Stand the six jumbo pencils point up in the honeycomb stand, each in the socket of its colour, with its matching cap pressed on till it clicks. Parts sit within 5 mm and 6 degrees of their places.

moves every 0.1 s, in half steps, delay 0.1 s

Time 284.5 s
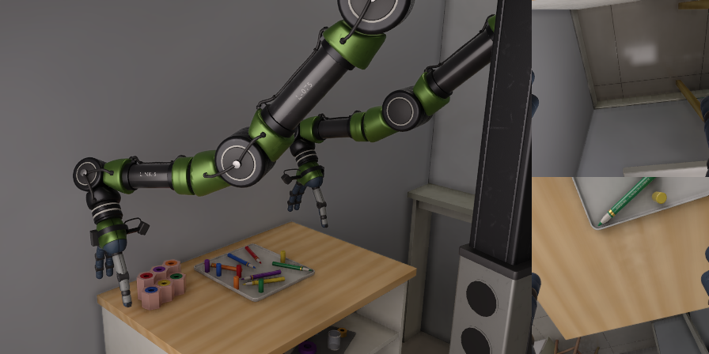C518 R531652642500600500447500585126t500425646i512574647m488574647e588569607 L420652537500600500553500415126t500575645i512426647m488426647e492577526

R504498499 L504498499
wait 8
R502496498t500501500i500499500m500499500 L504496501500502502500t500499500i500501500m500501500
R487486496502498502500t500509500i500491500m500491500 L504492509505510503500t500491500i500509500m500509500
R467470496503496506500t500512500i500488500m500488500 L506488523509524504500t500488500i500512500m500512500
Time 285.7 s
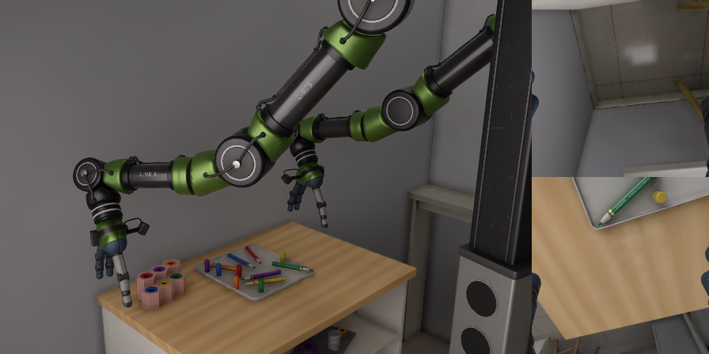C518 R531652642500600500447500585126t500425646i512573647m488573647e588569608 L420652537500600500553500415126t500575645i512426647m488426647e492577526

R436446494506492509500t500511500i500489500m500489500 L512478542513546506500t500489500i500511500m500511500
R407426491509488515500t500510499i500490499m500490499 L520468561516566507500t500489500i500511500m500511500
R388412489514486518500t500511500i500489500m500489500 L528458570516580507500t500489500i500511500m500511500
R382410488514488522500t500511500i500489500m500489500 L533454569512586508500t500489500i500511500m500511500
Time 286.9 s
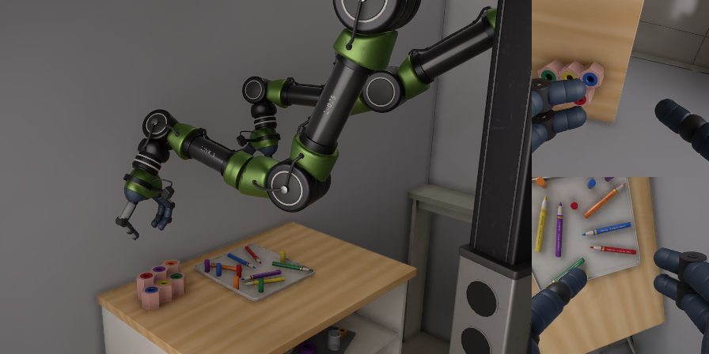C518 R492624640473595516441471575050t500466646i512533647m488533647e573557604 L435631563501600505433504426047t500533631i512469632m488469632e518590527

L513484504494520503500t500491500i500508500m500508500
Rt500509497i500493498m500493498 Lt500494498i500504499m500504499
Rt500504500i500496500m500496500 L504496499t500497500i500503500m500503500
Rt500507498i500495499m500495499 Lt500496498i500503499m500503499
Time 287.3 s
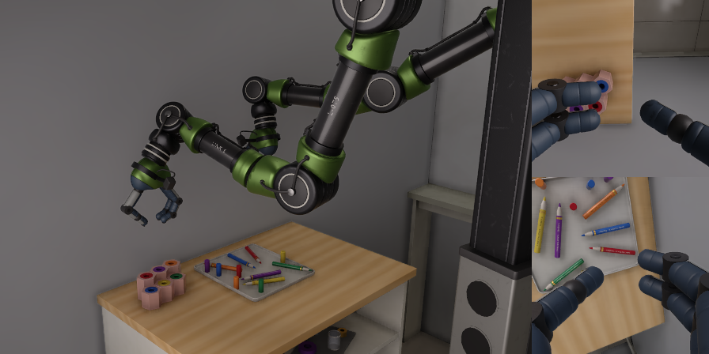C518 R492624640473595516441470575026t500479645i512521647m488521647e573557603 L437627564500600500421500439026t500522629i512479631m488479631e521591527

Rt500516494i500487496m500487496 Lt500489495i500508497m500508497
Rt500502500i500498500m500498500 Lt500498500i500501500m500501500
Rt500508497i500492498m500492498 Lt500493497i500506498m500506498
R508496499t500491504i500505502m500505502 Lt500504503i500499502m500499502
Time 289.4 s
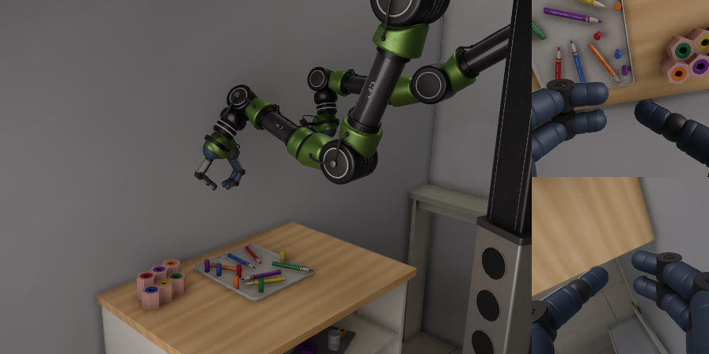C518 R541624692476595520455471584019t500482646i512517646m488517646e612558639 L474627627500600500412499453019t500519630i512483631m488483631e547591572

B519456472
B515465478
B511476485
B506488492
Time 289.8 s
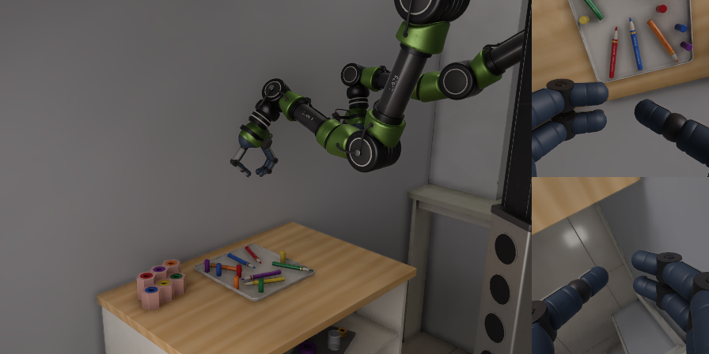C518 R567623712477595522462471588019t500482646i512517646m488517646e634558654 L494626652499600499408499460019t500519630i512483631m488483631e564591593

hold
hold
hold
hold
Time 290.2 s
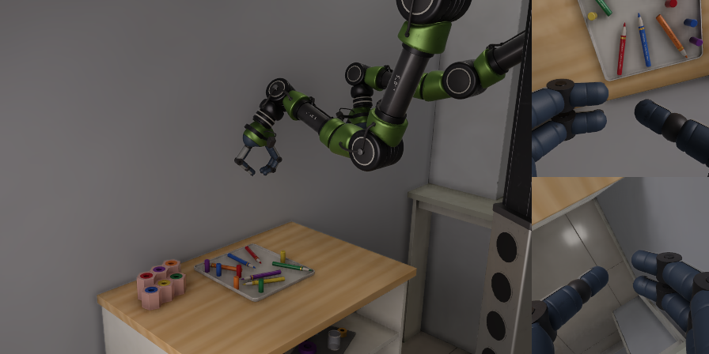C518 R568623713478595522462470588019t500482646i512517646m488517646e637558657 L495627654500600500408500461019t500519630i512483631m488483631e567591597

hold
hold
hold
L501498496
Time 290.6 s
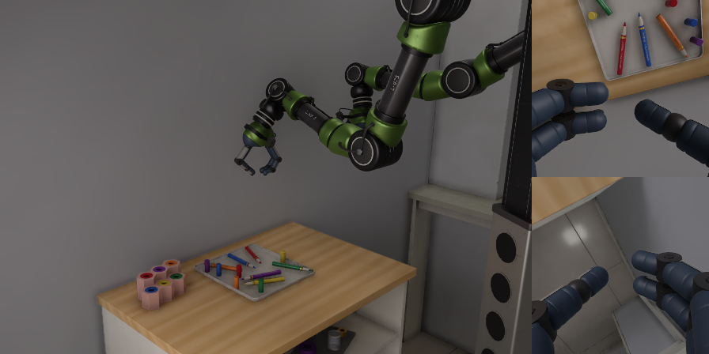C518 R568623714477595522462471588019t500482646i512517646m488517646e637558657 L496627655500600500408500461019t500519630i512483631m488483631e567591597

hold
hold
hold
hold
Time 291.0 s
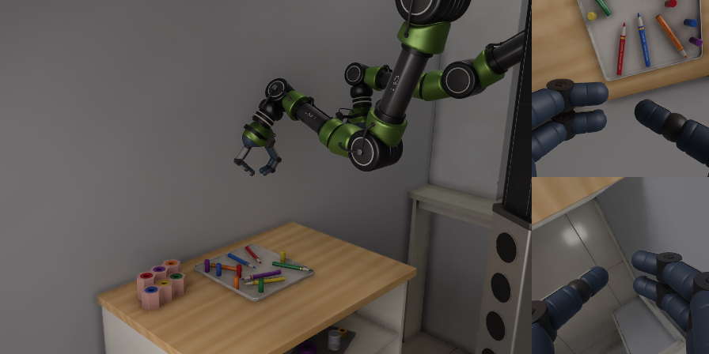C518 R568623713478595522462471588019t500482646i512517646m488517646e637558657 L495627654500600500408500461019t500519630i512483631m488483631e567591597

R506500499
R506508499e496504503 L504506499e496508503
R504520497e496518503 L502520498e496522503
R502536498e496534503 L502538498e498538502
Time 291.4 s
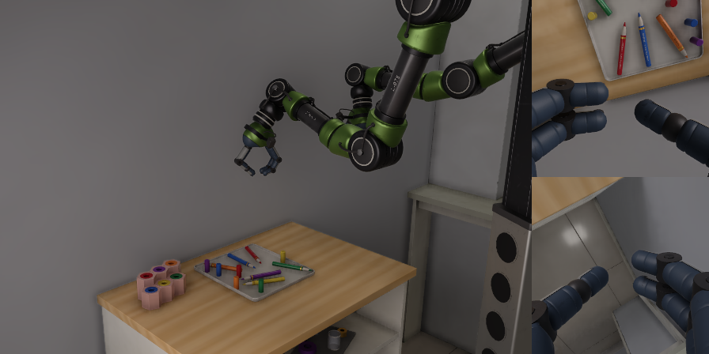C518 R568624713478595522462471588019t500482646i512517646m488517646e637558657 L496628654500600500408500461019t500519630i512483631m488483631e567591597

R502550498e497542505 L502552498e498548502
R502560498e497544505 L502562500e500552502
R504562497e497544505 L504560499e500552502
R504556497e497544505 L504554499e498550502
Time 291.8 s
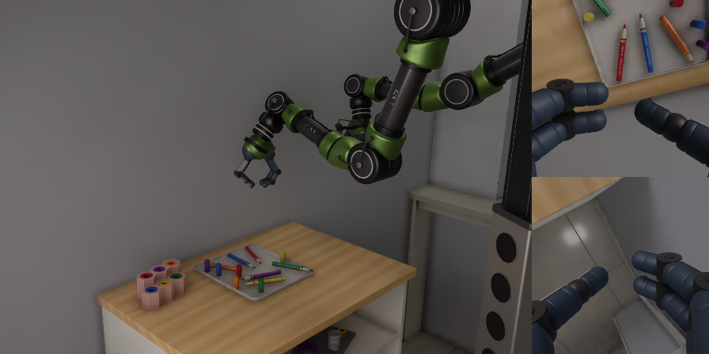C518 R568634713478595522462470588019t500482646i512517646m488517646e637566657 L495637654500600500408500461019t500519630i512483631m488483631e567599597

R506550497e498546502 L504548497e498550502
R504546497e498546502 L502546498e496550503
R504548497e497546505 L502548498e496550503
R504550497e497546505 L502550500e496550503
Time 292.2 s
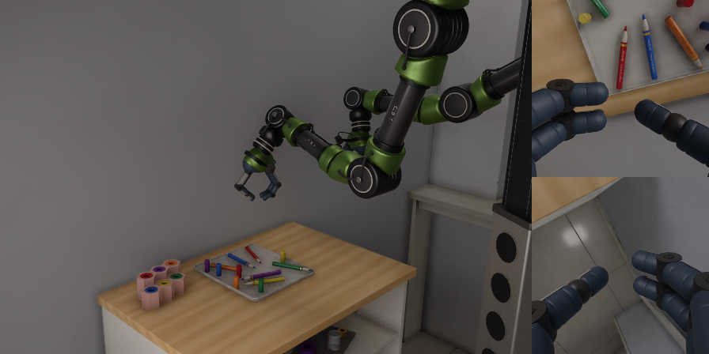C518 R568644713478595522462470588019t500482646i512517646m488517646e637577657 L495648654500600500408500461019t500519630i512483631m488483631e567611597

R504548499e497546505 L502548500e498550502
R504548499e499546504 L502548500e498550502
R504544499e498546502 L504544499e496550503
R504536497e498548502 L504536497e497550505
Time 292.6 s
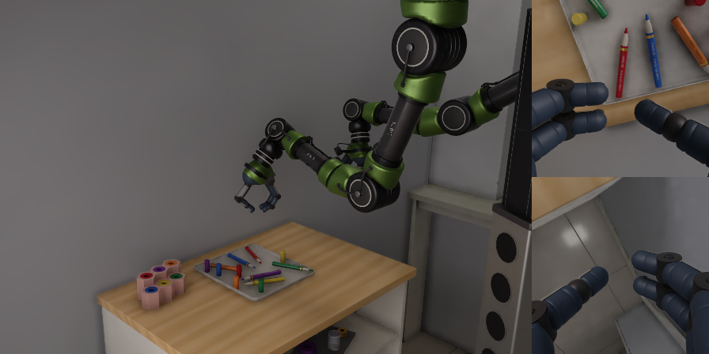C518 R568653713478595522462471588019t500482646i512517646m488517646e637586657 L495657654500600500408500461019t500519630i512483631m488483631e567620597

R504522497e498534502 L504522497e497534505
L502508498
hold
hold
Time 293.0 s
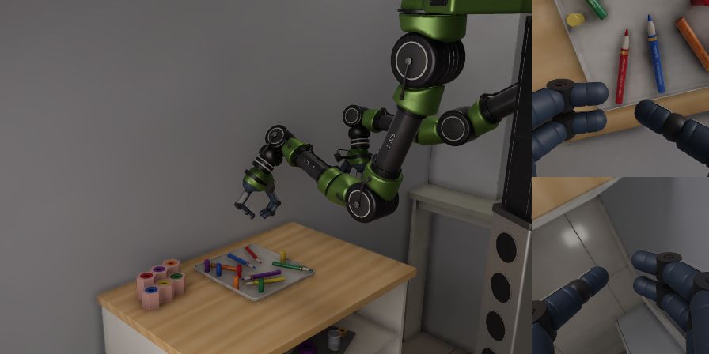C518 R568656713478595522462471588019t500482646i512517646m488517646e637591657 L495659654500600500408500461019t500519630i512483631m488483631e567624597

hold
hold
L500516502
L497536505
L491566508500502500500
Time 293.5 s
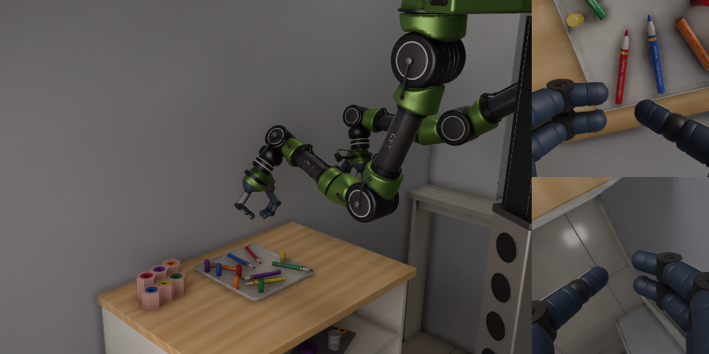C518 R568656713478595522462471588019t500482646i512517646m488517646e637591657 L495660654500600500408500461019t500519630i512483631m488483631e567624597

L488586510
L491584508
L496566503
L502536500
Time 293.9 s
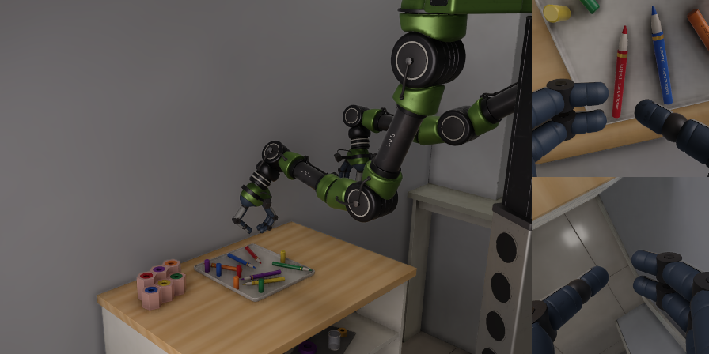C518 R568656713478595522462471588019t500482646i512517646m488517646e637591657 L493673656500600499408500462019t500519630i512483631m488483631e566624598

hold
hold
hold
hold
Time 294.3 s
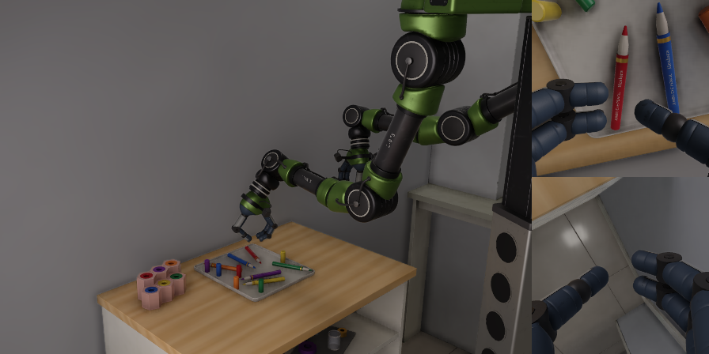C518 R568656713478595522462471588019t500482646i512517646m488517646e637591657 L493678656500600500408500462019t500519630i512483631m488483631e566624597

L502512498
L500528498502500500500
L502544498
L502548498
